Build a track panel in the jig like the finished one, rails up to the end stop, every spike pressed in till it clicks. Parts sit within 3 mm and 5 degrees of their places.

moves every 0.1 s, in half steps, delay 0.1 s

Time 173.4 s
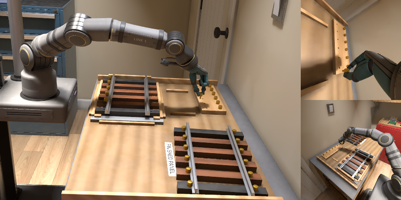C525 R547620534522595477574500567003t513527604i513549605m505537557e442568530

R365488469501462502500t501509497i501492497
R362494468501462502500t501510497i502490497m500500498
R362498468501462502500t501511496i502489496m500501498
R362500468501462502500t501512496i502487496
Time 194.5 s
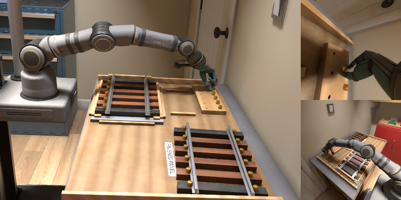C525 R570635580532589468571500570003t512527605i513551606m505536562e462583561

R499498498t501513495i502487494m500500497
R499484498t501514495i502487495
R497466499i502486495m500500497
R486444497500496500500m500500497
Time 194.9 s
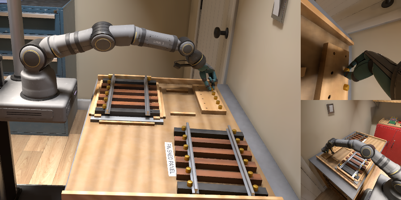C525 R570634580532589468571500570002t513529604i513550605m505537560e461583561

R468428494501490502500
R434430489501480502500m500500497
R402444486501470502500
R376466486500462500500
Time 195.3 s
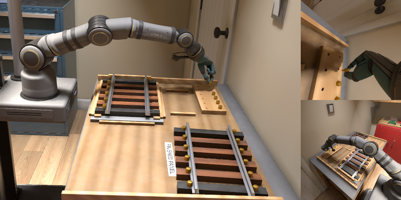C525 R564624579534589470566500575002t512528604i513550605m505537557e455570555

R363482484500456500500m500500498
R358492485498454501500e402438408
R358496485498454501500
R360500484499454503500m500501498
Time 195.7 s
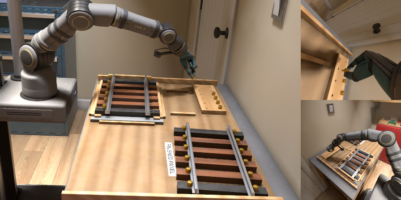C525 R541620576541589479545500589002t512528604i513550605m505537555e439558540

R360500484501454502500
R363504482501456502500
R369506483501458502500
R386514487501462502500
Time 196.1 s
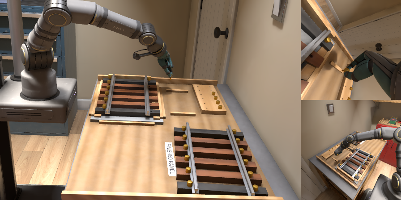C525 R519621574544589489522501598002t512528604i513550605m505538553e424555528

R407520490501468502500
R439524493
R466526495500488500500
R486520497
